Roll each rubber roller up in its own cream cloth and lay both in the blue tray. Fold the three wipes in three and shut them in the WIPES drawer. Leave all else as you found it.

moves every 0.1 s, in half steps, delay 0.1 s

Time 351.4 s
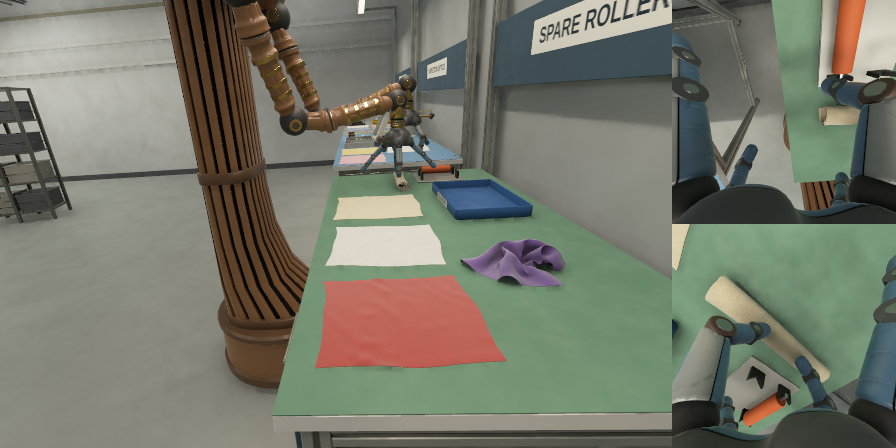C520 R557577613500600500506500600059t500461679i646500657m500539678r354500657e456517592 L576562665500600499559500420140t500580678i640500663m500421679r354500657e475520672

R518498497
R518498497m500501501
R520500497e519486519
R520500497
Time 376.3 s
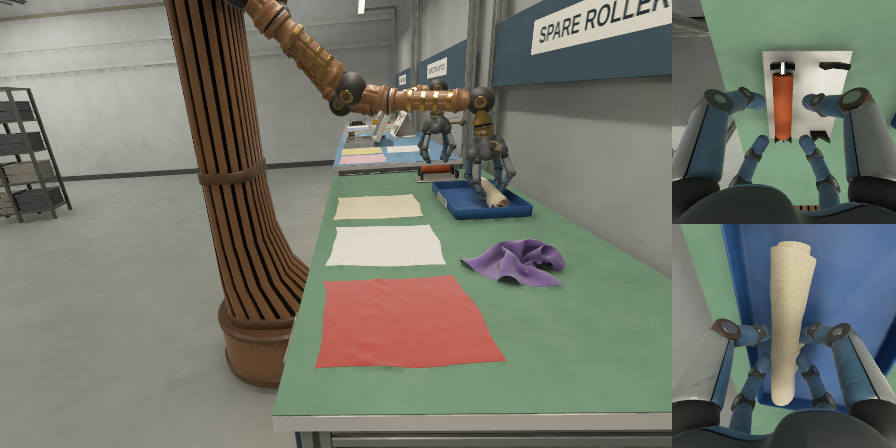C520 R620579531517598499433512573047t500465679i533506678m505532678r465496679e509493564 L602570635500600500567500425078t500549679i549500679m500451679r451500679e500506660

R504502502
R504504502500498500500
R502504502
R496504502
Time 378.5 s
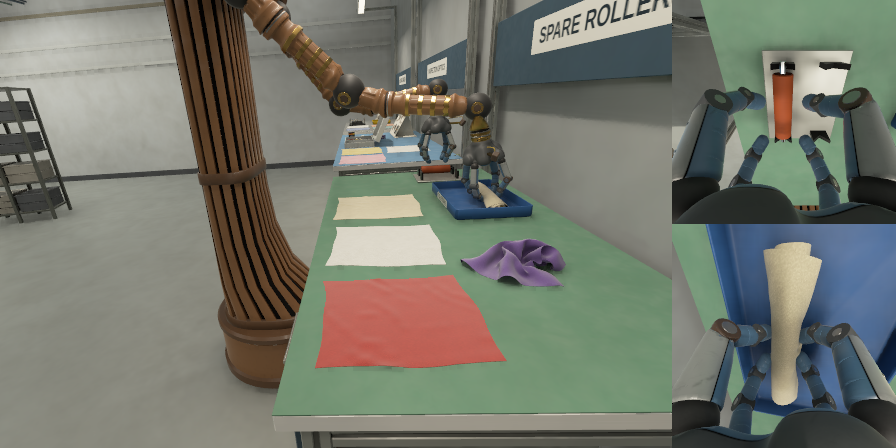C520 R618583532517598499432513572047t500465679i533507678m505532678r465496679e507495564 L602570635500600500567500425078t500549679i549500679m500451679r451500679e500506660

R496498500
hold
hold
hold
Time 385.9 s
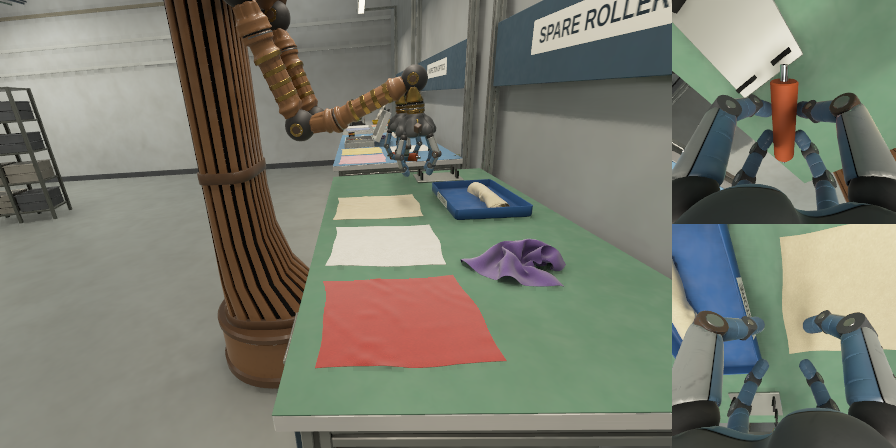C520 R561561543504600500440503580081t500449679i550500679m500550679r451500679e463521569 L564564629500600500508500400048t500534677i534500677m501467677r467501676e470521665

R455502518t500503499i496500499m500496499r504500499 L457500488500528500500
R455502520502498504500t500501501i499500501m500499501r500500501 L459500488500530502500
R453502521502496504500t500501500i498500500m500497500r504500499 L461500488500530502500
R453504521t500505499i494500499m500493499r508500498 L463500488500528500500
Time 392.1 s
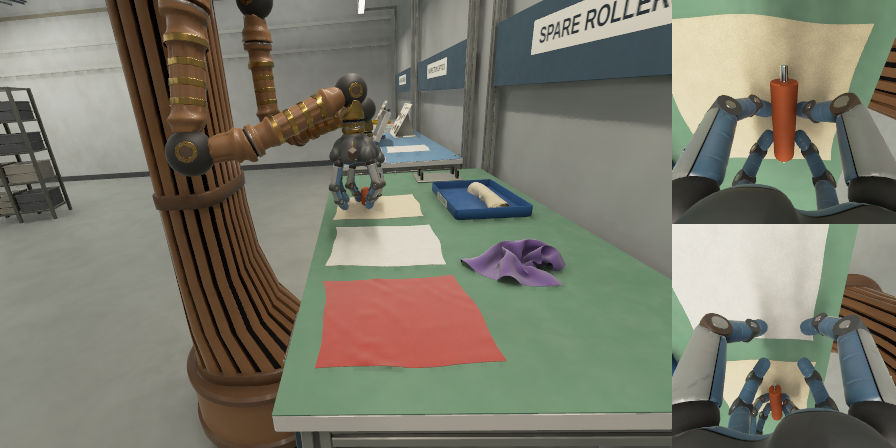C520 R509567481500600500434500575071t500455679i545500679m500545679r455500679e412524453 L518581539500600500426500433048t500534676i533500677m501467677r467501676e432527594

R492500500 L496508502t500487494i487511494m490511495r516493493
L496500502
hold
hold
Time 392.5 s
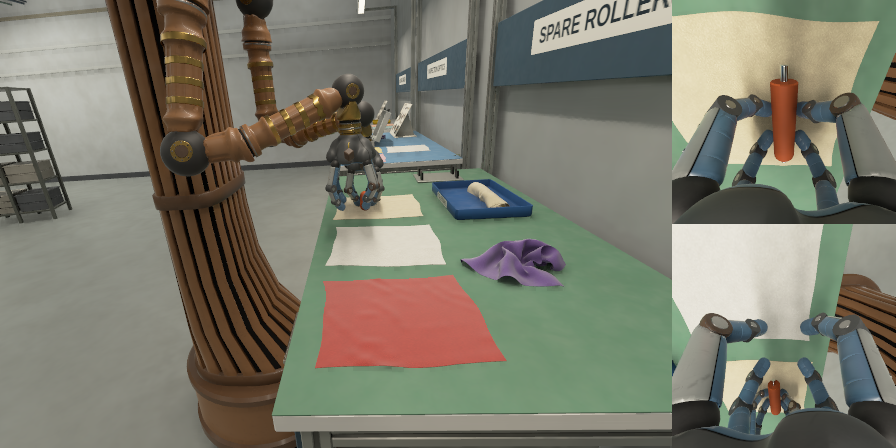C520 R507567481500600500434500575071t500455679i545500679m500545679r455500679e410523452 L517584539500600500426500433048t500534676i533500677m501467677r467501676e431527595

hold
hold
R498500502
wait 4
L498500500
L498502500
L500504502
L500502502
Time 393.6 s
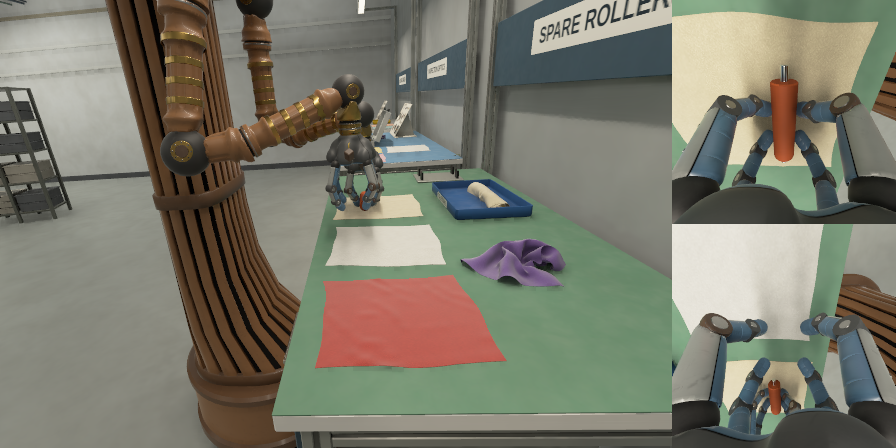C520 R507567481500600500434500575071t500455679i545500679m500545679r455500679e411523452 L517584538500600500426500433048t500534676i533500677m501467677r467501676e430527595

L498502502
L498502500
L498502500500500498500
L498502500
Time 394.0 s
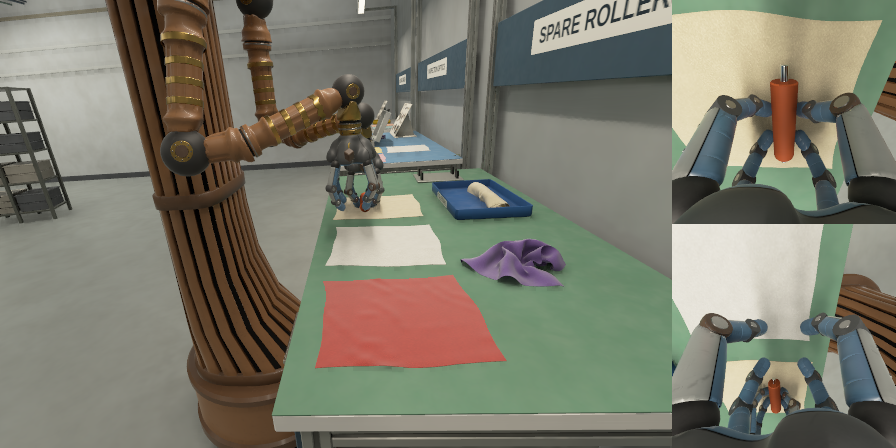C520 R507567481500600500434500575071t500455679i545500679m500545679r455500679e411523452 L517585538500600500426500433048t500534676i533500677m501467677r467501676e430527595

L498502502
L498504502
L498498500
hold
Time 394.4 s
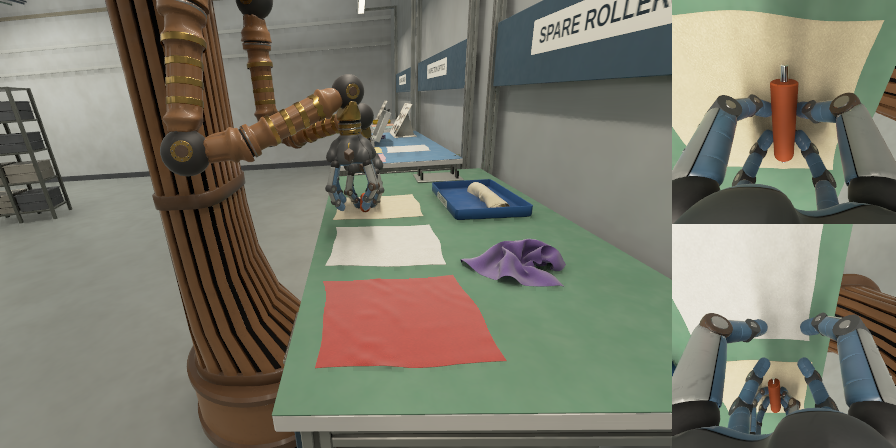C520 R507567481500600500434500575071t500455679i545500679m500545679r455500679e411523452 L517586538500600500426500433048t500534676i533500677m500467677r467501676e430527595

hold
hold
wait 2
Lt500494497i494504497m496506497r509497496
Lt500501500i499500500m500501500r501500500
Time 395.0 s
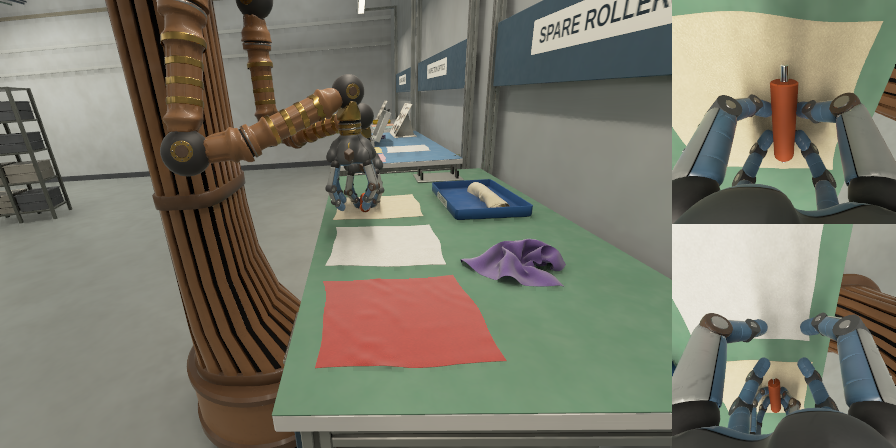C520 R507567481500600500434500575071t500455679i545500679m500545679r455500679e411523452 L517585538500600500426500433048t500534676i533500677m501467677r467501676e430527595

Li501500500m500499500r499500500
Lt500502500i501501500m499498500r498500500
Lt500502500i502501500m499498500r498499500
Lt500503500i503501500m499497500r497499500
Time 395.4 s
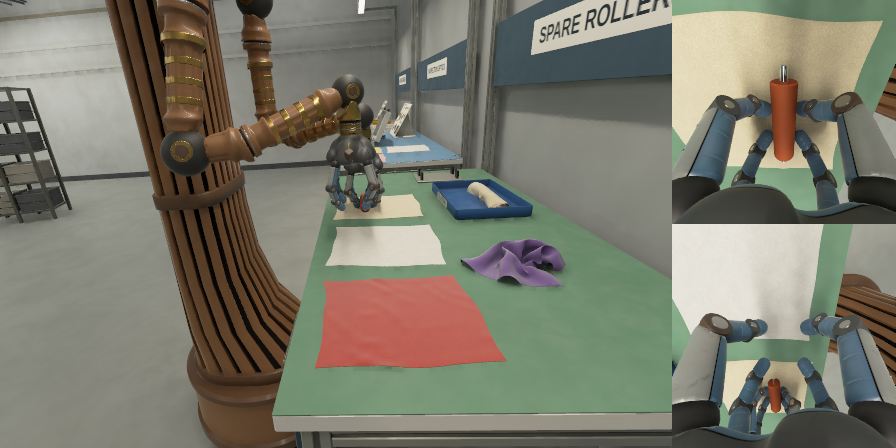C520 R507567481500600500434500575071t500455679i545500679m500545679r455500679e411523452 L517585538500600500426500433051t500536676i535499678m502465677r465502677e430527595

L498500502t500511501i512501500m499488500r488498501
Lt500515502i518501501m499485501r482498502
Lt500511502i514501501r486499502
Li507500501r493500501
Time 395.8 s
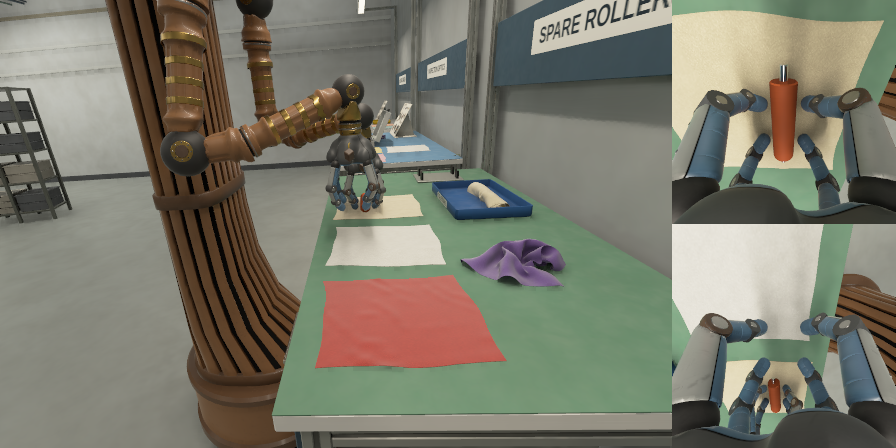C520 R507567481500600500434500575071t500455679i545500679m500545679r455500679e411523452 L517586538501600500426500433076t500549678i548500678m500453678r452500678e430527595

Lm500497501
Lt500501500
hold
hold
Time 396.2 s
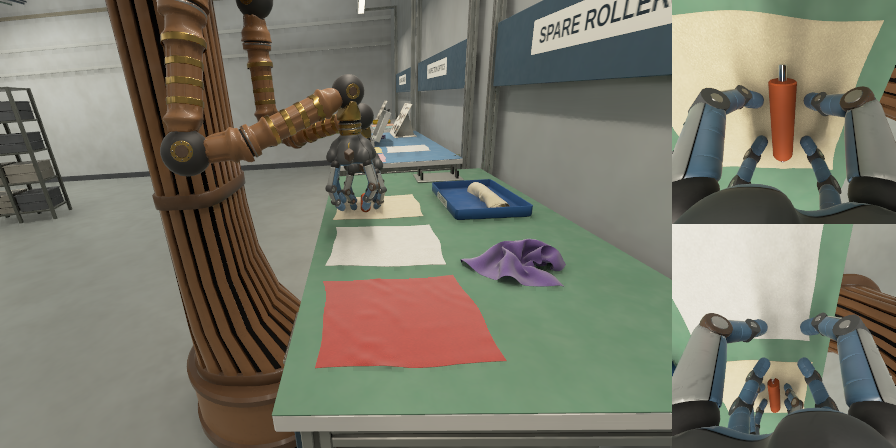C520 R507567481500600500434500575071t500455679i545500679m500545679r455500679e411523452 L517586538501600500426500433083t500551679i552500679m500449679r449500679e430527595

hold
hold
hold
R494500502 L500484500
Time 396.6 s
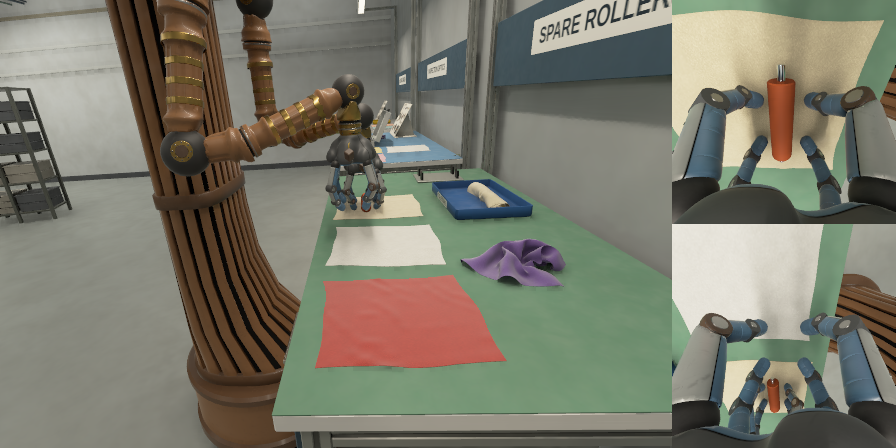C520 R507567481500600500434500575071t500455679i545500679m500545679r455500679e411523452 L517586538501600500426500433084t500552679i552500679m500448679r449500679e430527595

R492500502 L500466500
R490500505 L498454500
R486502505 L496452502500498500500
R484504507 L498464502500492500500
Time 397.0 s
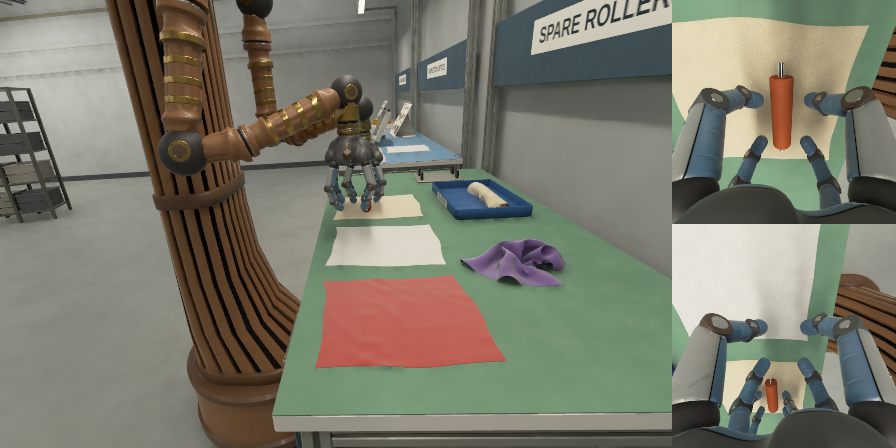C520 R505567482500600500434500575071t500455679i545500679m500545679r455500679e410523451 L517578538501600500426501433084t500552679i552500679m500448679r449500679e431527594

R482504509 L498480502500486502500m500501500
R483504511 L496488506500478502500t500497500i495500499m500506499r505500499
R481504513 L497492510500472500500t500498500i498500500m500501500r502500500
R479504515 L493494514500468500500i496500499m500504499r504500499
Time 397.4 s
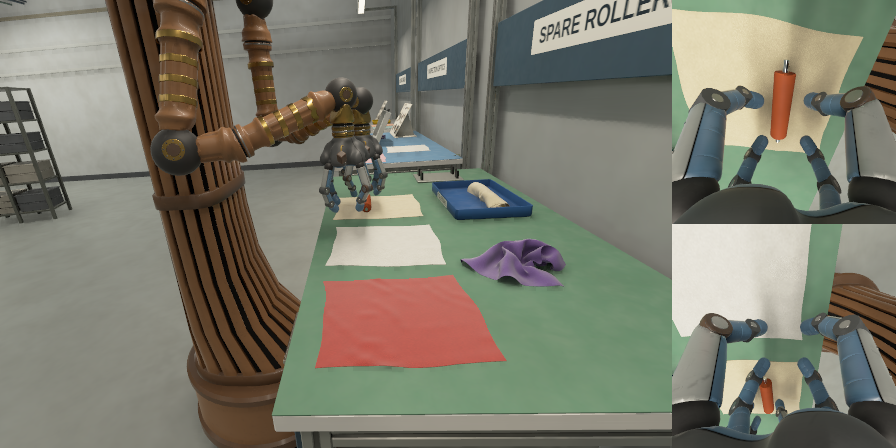C520 R502569483500600500434500575071t500455679i545500679m500545679r455500679e407522449 L517574539500600500436500424080t500550679i550500678m500451679r450500678e432527594

R481506517 L489494519500468500500t500495499i493500499m500507498r507500499
R481506519 L487496521500468500500t500499500i500500501m500499500r500500501
R481506521 L485498523500468500500t500501500i502500501m500499501r498500501
R481506527 L485496525500468500500t500501501i503500501m500496501r497500501
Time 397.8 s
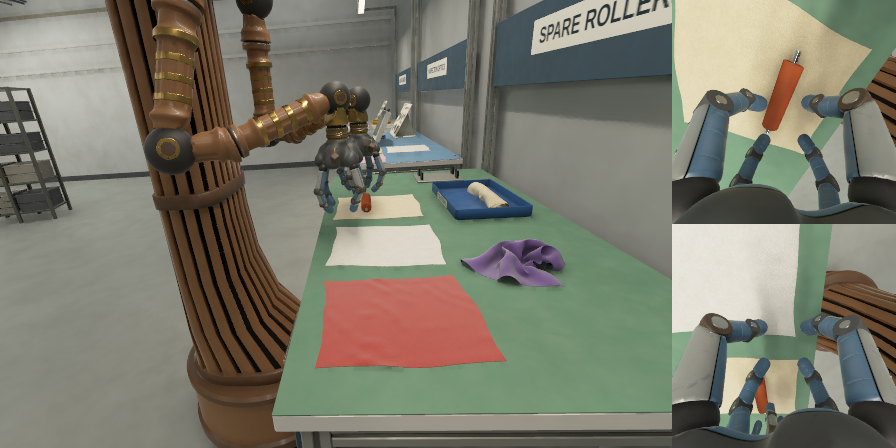C520 R498570487500600500434500575071t500455679i545500679m500545679r455500679e405521447 L515573543500600500456500410074t500547678i547500678m500454678r454500678e428527595

R482508531 L483496527500468500500i499500500m500499500r501500500
R482508533 L481498529500468500500i499500500r501500500
R482508533 L479496529500468500500
R482508535 L479498527502470502500t500499500m500501501
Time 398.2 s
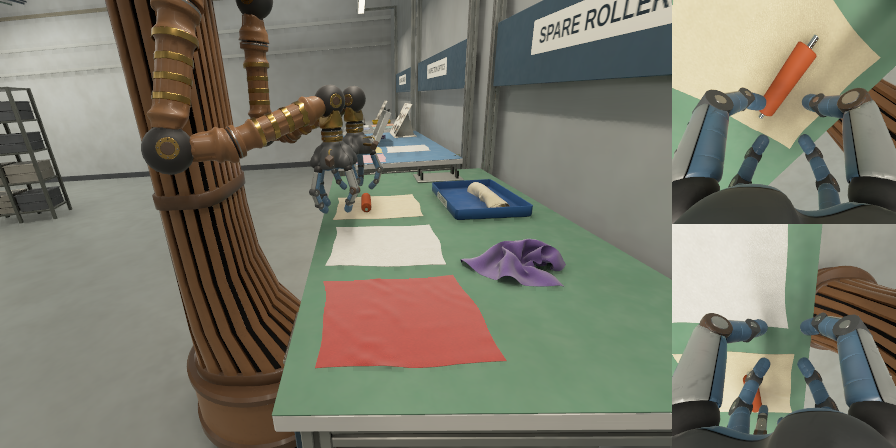C520 R494572493500600500434500575071t500455679i545500679m500545679r455500679e404520446 L511572548500600499480500402077t500548679i547500679m500452678r453500679e423527596

R484508533 L479498525502470502500t500498500i499500500r501500500
R486508533 L477500525500468500500t500497499i496500499m500503499r504500499
R488508533 L477498523500468500500t500498500i498500500m500502500r501500500
R488506533 L477498519500468500500i499500500
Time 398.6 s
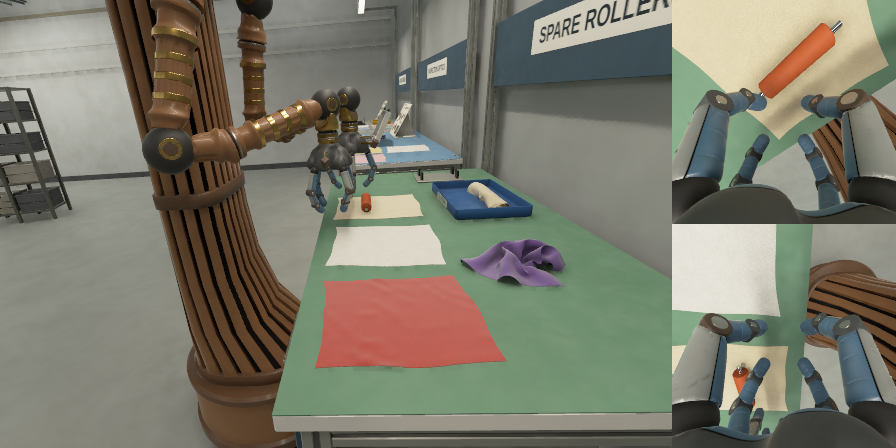C520 R491574501500600500434500575071t500455679i545500679m500545679r455500679e404521446 L507572554500600500504500400073t500546679i546500678m500454678r455500678e416526597

R488506533 L479498517500468500500
R490508533 L475500517500468500500
R490508535 L471502516502468500500
R490508533 L465506514502470500500
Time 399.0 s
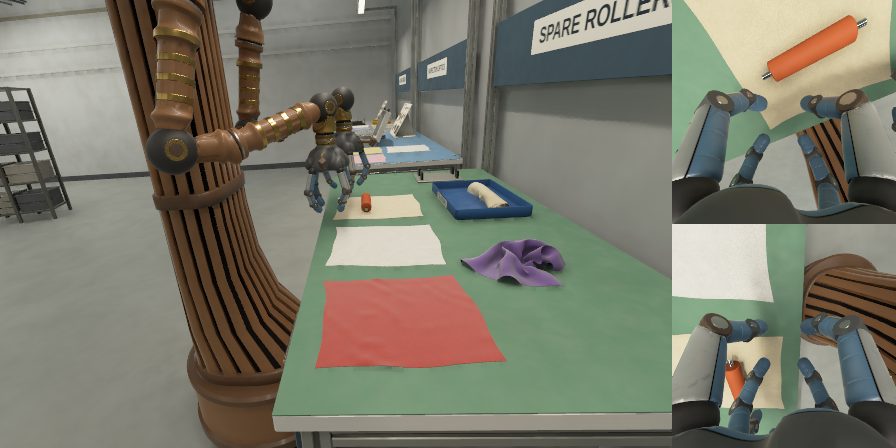C520 R489576508500600500434500575071t500455679i545500679m500545679r455500679e405521448 L502572558500600500529500404072t500545679i545500679m500454679r454500679e409525597

R492508530 L463508514500470500500
R491510528 L461512514500468500500
R491510526 L463514512500468500500
R493512522 L470516508500472500500
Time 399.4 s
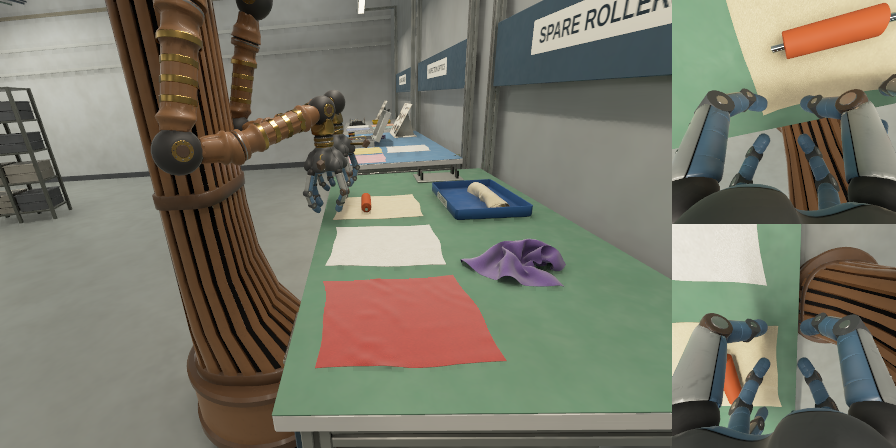C520 R487578514500600500434500575071t500455679i545500679m500545679r455500679e407522450 L494574560500600500551500414072t500545679i545500679m500454679r454500679e399522596

R495512516 L476518507500476500500m500501500
R497514510 L482520505502480500500i499500500r501500500
R498514508 L488520503502486500500
R498512506 L494524500
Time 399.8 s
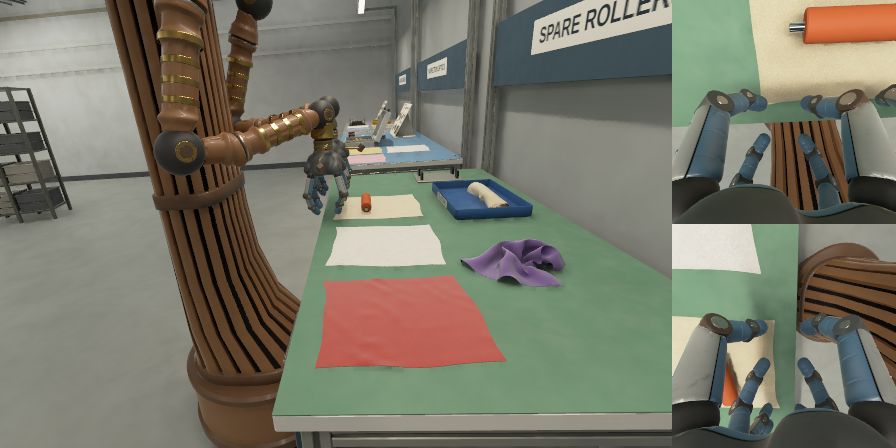C520 R487581517500600500434500575071t500455679i545500679m500545679r455500679e408522451 L490579562499600500565501424071t500545679i545500679m500455679r455500679e392520595

R496510504 L496528500
L496518500
L498504500
hold
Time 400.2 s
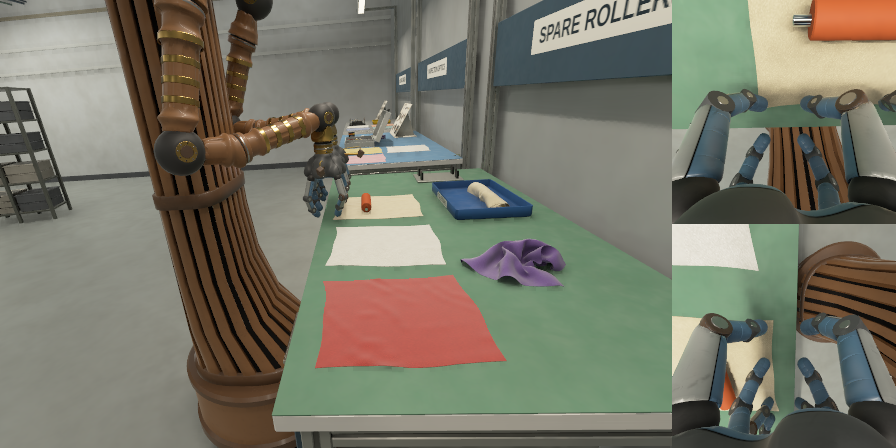C520 R486583518500600500434500575071t500455679i545500679m500545679r455500679e408523451 L489583562499600500566501425071t500545679i545500679m500455679r455500679e391520595

hold
hold
hold
L500500500
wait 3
R500500502
R502502504 L500502500
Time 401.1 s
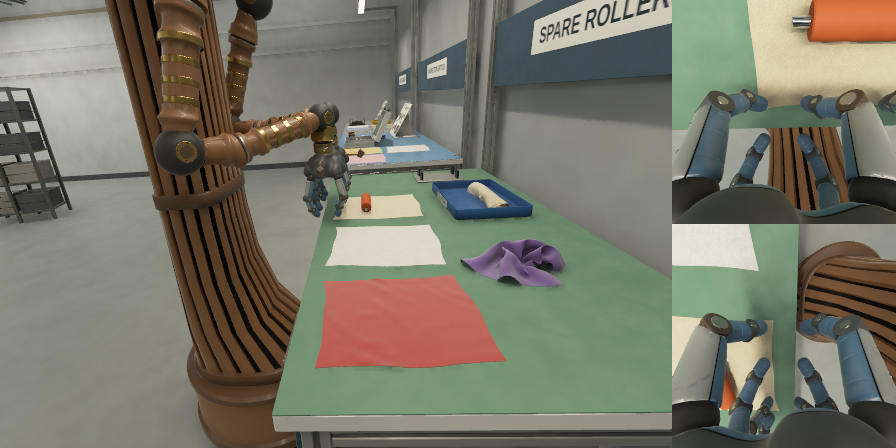C520 R486583518500600500434500575071t500455679i545500679m500545679r455500679e408522451 L489583561499600500566501425071t500545679i545500679m500455679r455500679e391520595

R502502504 L502504500
R500502502
R498502500 L500502502
R498502500 L498502502
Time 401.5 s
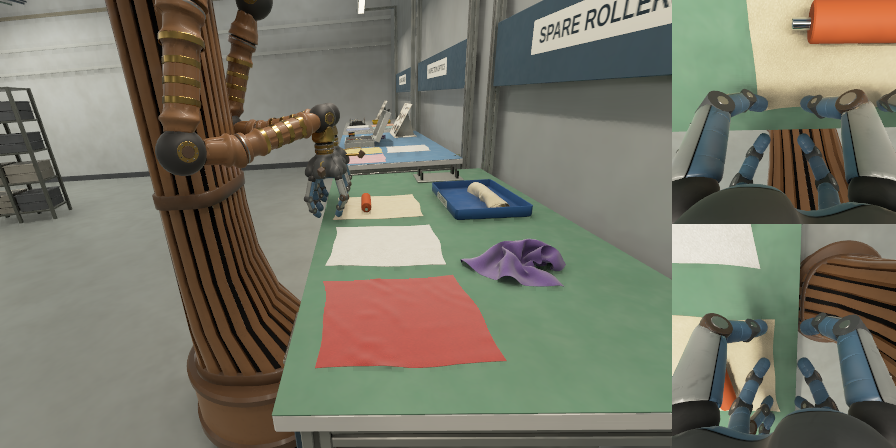C520 R487584519500600500434500575071t500455679i545500679m500545679r455500679e408523452 L490584561499600500566501425071t500545679i545500679m500455679r455500679e392520594

L498502500
L498502500
R498500500
R498502500 L498500500
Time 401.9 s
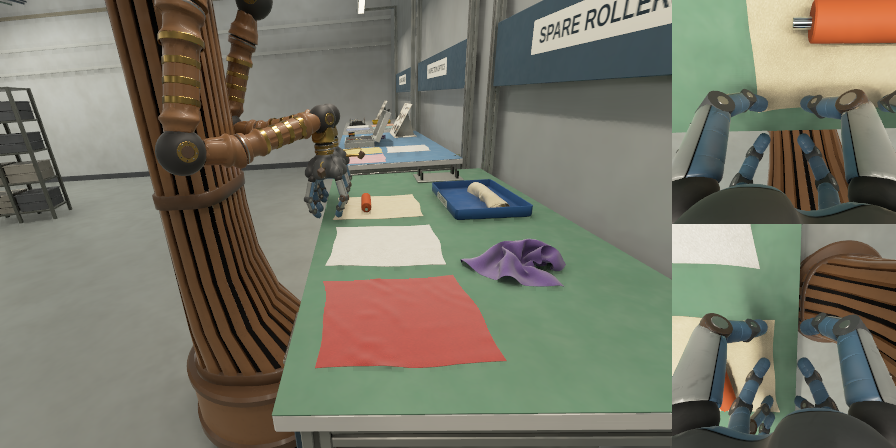C520 R487584518500600500434500575071t500455679i545500679m500545679r455500679e408523452 L490585562499600500566501425071t500545679i545500679m500455679r455500679e392520594

L498500500
hold
Rt500505500i495500500m500495500r505500500 L500500500t500495500i496500500m500505500r504500500
R502498502 L502500500
R504498502t500505500i495500500m500495500r505500500 L502500498t500495500i496500500m500505500r504500500
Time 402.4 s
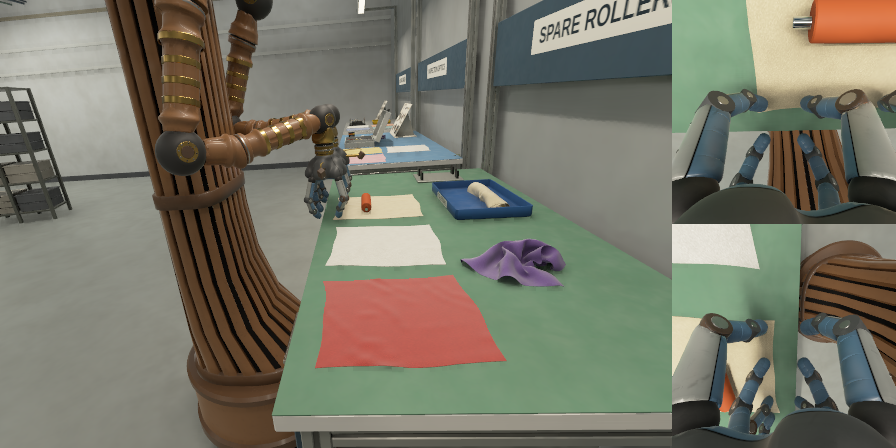C520 R487585518500600500434500575069t500455679i544500679m500544679r455500679e408523451 L490585561499600500566501425069t500544679i544500679m500456679r456500679e392520594

R504500502t500505500i494500500m500495500r505500500 L502500498t500495500i496500500m500505500r504500500
R502500502t500505500i495500500m500495500r505500500 L504500498t500495500i496500500m500505500r504500500
R502498502t500505500i494500500m500495500r505500500 L504498500t500495500i496500500m500505500r504500500
R504498502t500505500i494500500m500495500r505500500 L502498500t500495500i496500500m500505500r504500500
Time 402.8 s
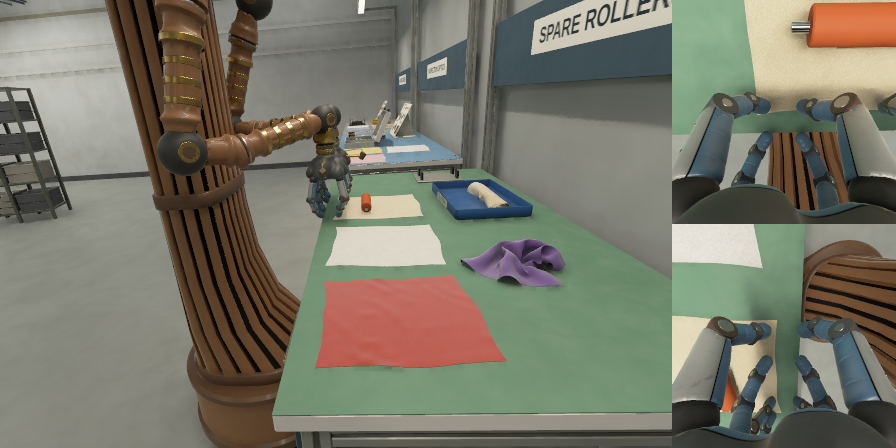C520 R488585519500600500434500575056t500463679i538500679m500538679r462500679e409523452 L491585561499600500566501425056t500537679i539500679m500462679r461500679e393520594

R504498504t500505500i494500500m500495500r505500500 L502500498t500495500i496500500m500505500r504500500
Rt500505500i494500500m500495500r505500500 L502500498t500495500i496500500m500505500r504500500
R500500500t500505500i494500500m500495500r505500500 Lt500495500i496500500m500506500r504500500
Rt500505500i494500500m500495500r505500500 Lt500495500i496500500m500506500r504500500
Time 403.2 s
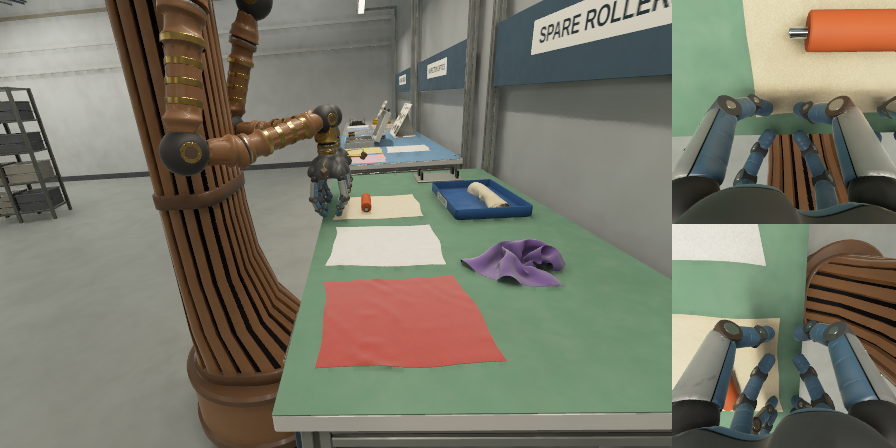C520 R489584519500600500434500575044t500469679i531500679m500532679r467500679e409523453 L492585561499600500566501425044t500531679i534500679m500468679r465500679e394521594

Rt500505500i494500500m500494500r505500500 Lt500495500i496500500m500506500r505500500
Rt500505500i494500500m500494500r505500500 Lt500495500i495500500m500506500r505500500
Rt500505500i494500500m500494500r505500500 Lt500495500i495500500m500506500r505500500
R500500502t500505500i494500500m500494500r505500500 L500500500t500495500i495500500m500506500r505500500
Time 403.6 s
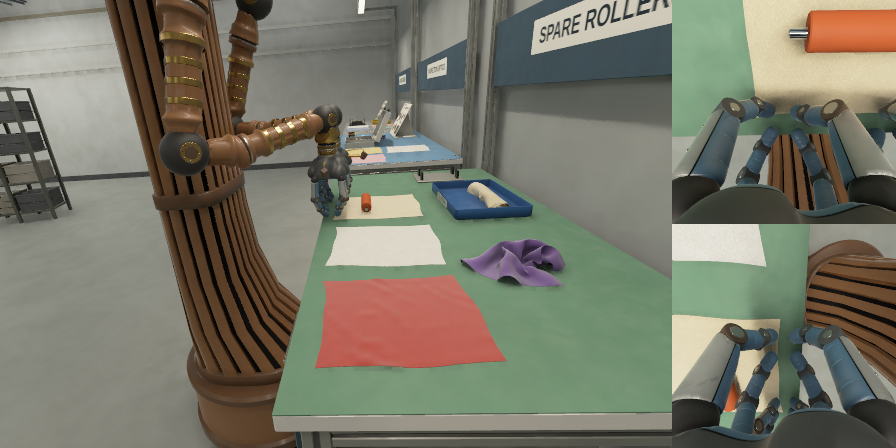C520 R489585519500600500434500575032t500475679i524500679m500526679r473500679e409523453 L492585561499600500566501425031t500525679i530500679m500475679r471500679e394521594

R502502504t500505500i493500500m500494500r506500500 L502502500t500495500i495500500m500506499r505500500
R502502504t500505500i493500500m500494500r506500500 L504502498t500495500i495500500m500506499r505500500
R502502502t500505499i493500499m500494499r506500499 L504502498t500494500i495500500m500506500r505500500
R502504502t500506500i493500499m500494500r506500500 L504502498t500494500i495500500m500505500r505500500
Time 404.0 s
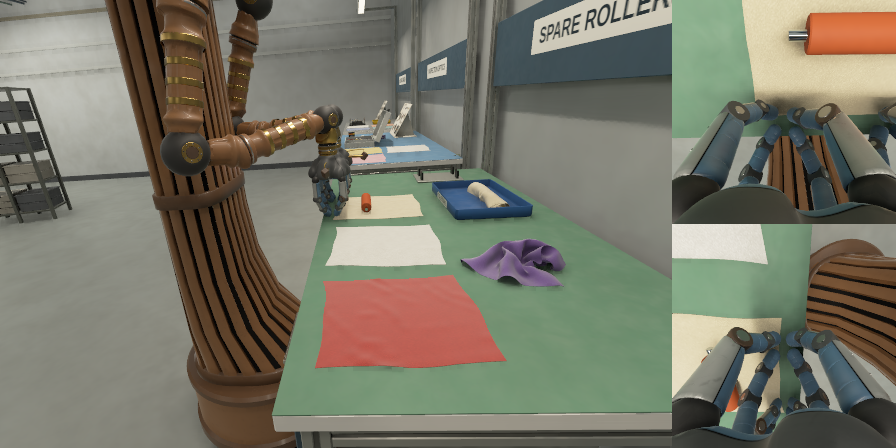C520 R490585520500600500434500575019t500481679i517500680m500520680r479500679e410523454 L492585560499600500566501425018t500519679i524500679m500481679r476500679e395521594

R502502502t500505500i493500499m500494500r506500500 L504504498t500494500i495500500m500505500r505500500
R504500502t500505500i494500500m500494500r505500500 Lt500494500i495500500m500506500r505500500
Rt500506499i494500500m500493499r506500499 L502502502500498500500t500494500i494500500m500506500r506500500
R500500502i492500501m500493499r506500500 Lt500499500i494500500m500506500r506500500
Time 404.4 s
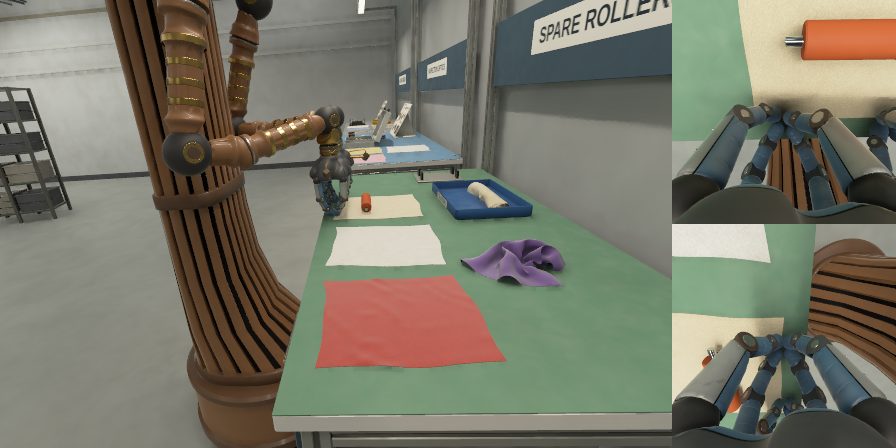C520 R491586520500600500434500575007t500487679i511500680m500514680r486500679e410524454 L494586559500600500566500425005t500512679i519500679m500487679r482500679e396521594

Rt500506499i491500499m500491500r506500499 Lt500501499i494500499m500508501r506500499
Rt500507499m501490499r507500499 Li493500499m500508500r507500499
Rt500509498m501488498r509500500 Li493500499r507500499
Rt500511498r510501499 Li492499499r508499499
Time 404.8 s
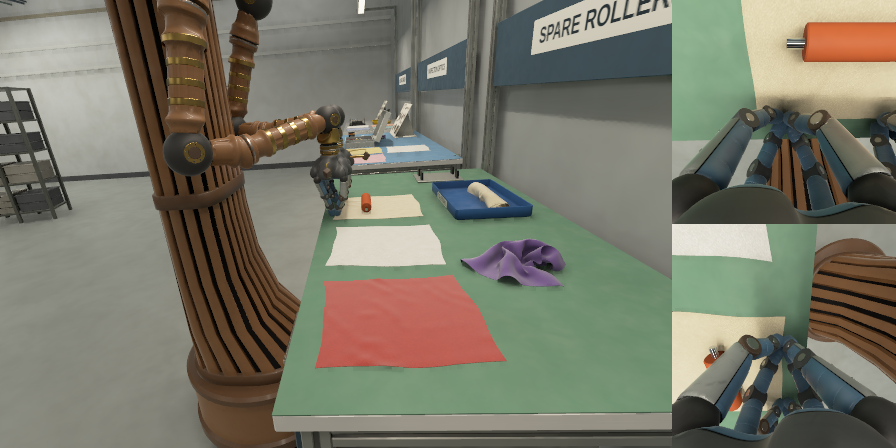C520 R491585520500600500434500575004t500487682i508499683m499511683r488499681e411524455 L494585560500600500567500426000t500512679i515501680m500494681r485501680e396521594

Rt500512497m501492496r511501497 Li490499499r510498499
Rt500512494i487500494m501485494r513501494 Li489499499r511498499
R498502500t500512493i486500494m501484493r514501494 L498504500i488499498r512499498
R498498500 L498500500500502498500t500497498i490499494m500508496r510499494
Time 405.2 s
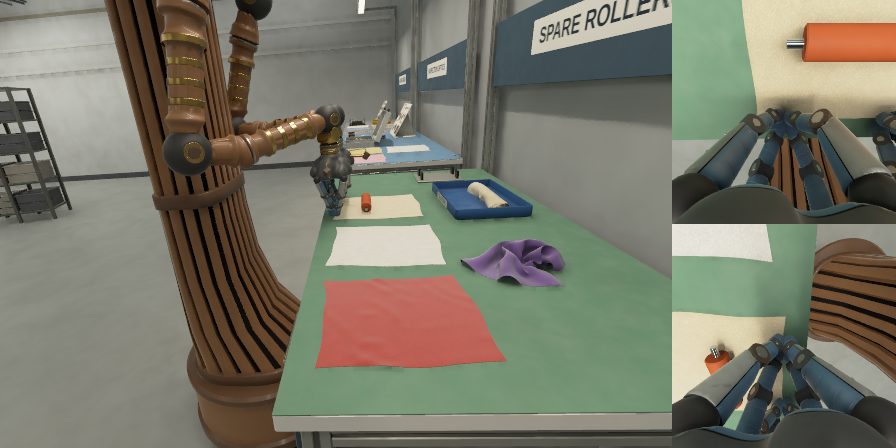C520 R491585520500600500434500575003t500489684i509501683m499512684r490500683e411524455 L494585560500600500567500426001t500513679i512501683m500492683r488501683e396521594

R498498500t500500498i496499498m501493497r504500497 L496500502t500504499i504499498m500501499r500499496
R496498500t500482500i517499500m501514499r483500499 Lt500515501i517499498m500481500r482499497
Rt500471497i531500498m500529497r469501498 L494500502t500525501i530499497m500467497r469498496
R494500500i533501496m500532495r465501495 Lt500527501i529499500m500468498r471499500
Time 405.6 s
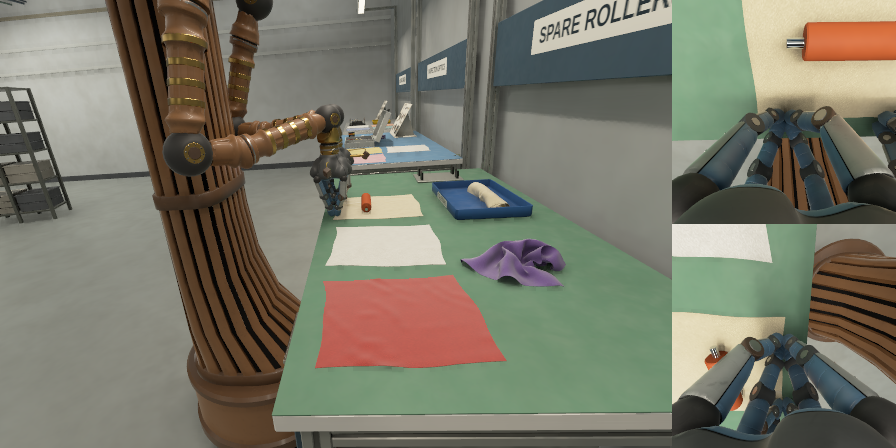C520 R491585520500600500434500575005t500486683i510499684m500511684r490499684e410524454 L494585560500600500566500425005t500515679i513501682m500490683r488502682e395521594

Rt500482497i527500497m500527496 L494500502t500518499i522500498m500475497r478500499
R496500498t500492498i514500498r486500498 Lm500488498r490500499
R496500498i506500499m500506499 L496500502
R494500498 L494498502
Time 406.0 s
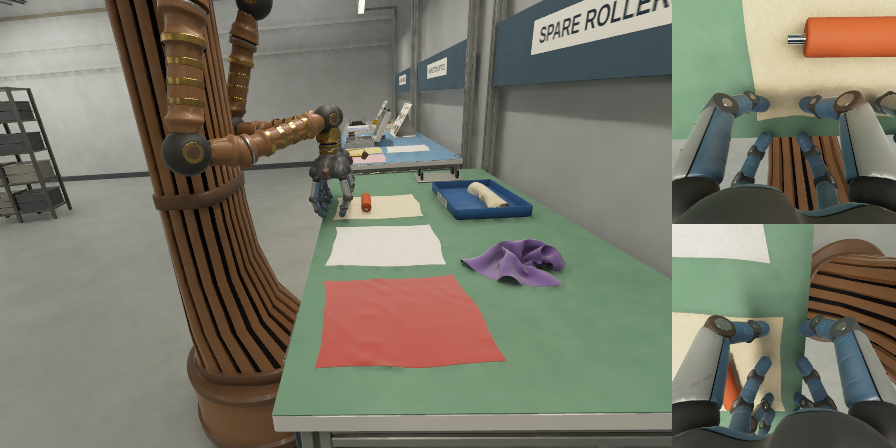C520 R490585520500600500434500575064t500458680i541500680m500541679r458500679e410524454 L493585560500600500566500425065t500543679i542500680m500458680r458500680e394521594

hold
R496498500 L494500502
R496500500
R494500500 L496500502
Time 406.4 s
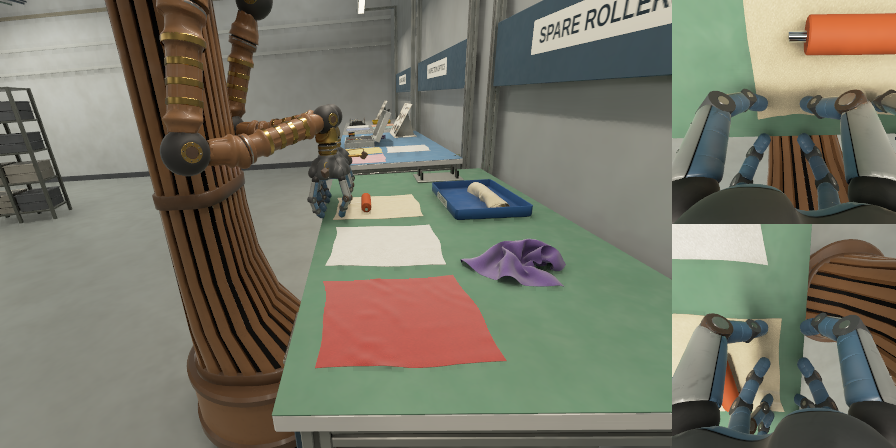C520 R490585519500600500434500575069t500456679i545500679m500545679r455500679e410523453 L492585560500600500566500425070t500544679i545500679m500455679r456500679e394520594

R494500498 L494500502
hold
R496500500 L494498502
R496500500
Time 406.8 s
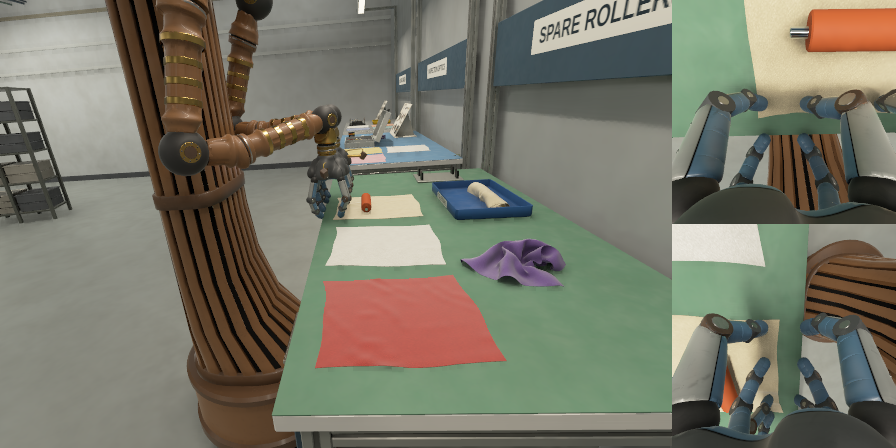C520 R489585519500600500434500575069t500456679i545500679m500545679r455500679e409523453 L492585561500600500566500425070t500544679i545500679m500455679r456500679e393520594

R494498500 L496500502
R494498500 L496500502
R496500500 L494500502
R496500500
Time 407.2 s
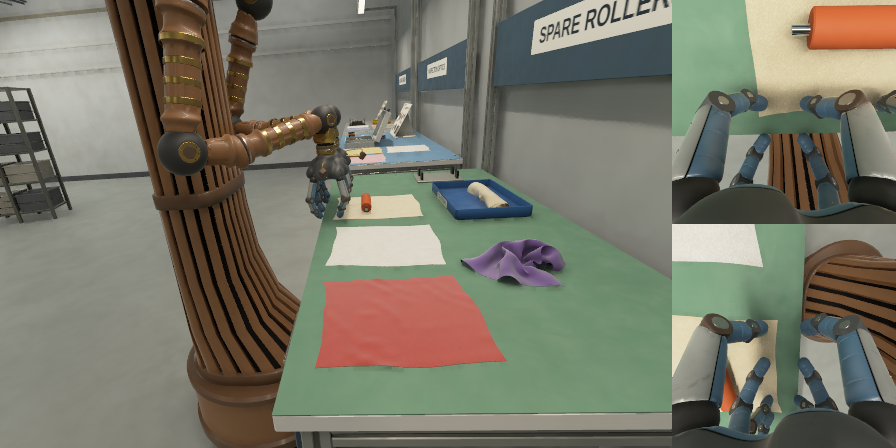C520 R488585519500600500434500575069t500456679i545500679m500545679r455500679e409523452 L491585561500600500566500425070t500544679i545500679m500455679r456500679e392520594

R496500498 L496500500
R496500498 L494500502
R496500498
R494500500 L496498502
